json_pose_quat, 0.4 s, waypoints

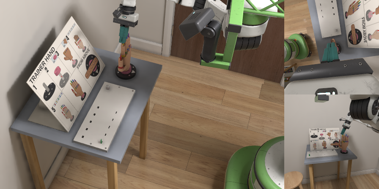R 807 -137 245, 5 42 -91, 99 -13 0, 2. Base. Camera 461 1322 1641, 11 -64 -76, -98 -20 3
{"arm": {"position": [0.807, -0.137, 0.245], "rotation": [0.142, -0.735, -0.643, -0.160], "gripper": 0.002}, "base": [0.000, 0.000, 0.000]}

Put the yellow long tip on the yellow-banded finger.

{"arm": {"position": [0.807, -0.137, 0.238], "gripper": 0.000}}
